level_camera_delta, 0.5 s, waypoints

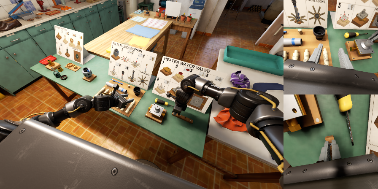R 237 674 365, 0 100 -1, 47 0 88, 8. L -82 573 421, 58 57 58, 71 0 -70, 46. Base. Camera 703, 0 79 62, 100 0 0

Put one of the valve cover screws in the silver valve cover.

R460443507501500500492 B500500500
